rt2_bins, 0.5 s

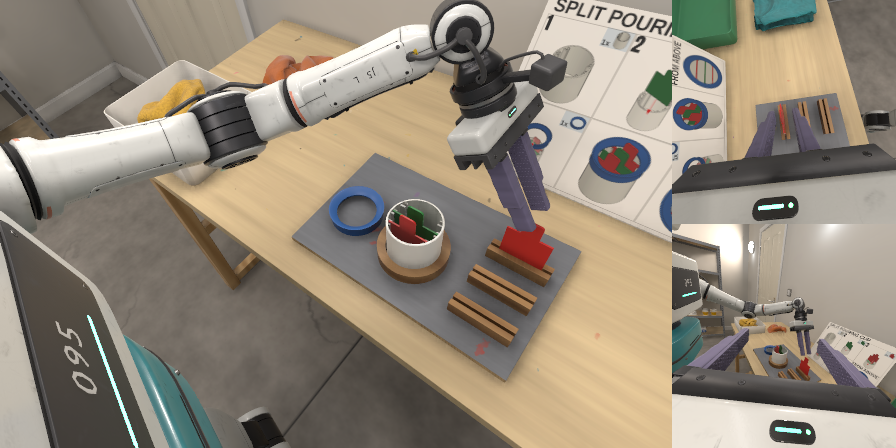R 374 -273 1163, 31 95 -7, 95 -31 1, 128. L 610 -10 958, 11 -52 -84, -97 -23 1, 32. Base. Camera 243 -159 1424, 27 53 -80, 80 -59 -12

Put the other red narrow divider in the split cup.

0 128 128 128 128 128 128 0 134 123 127 127 128 129 192 128 128 128
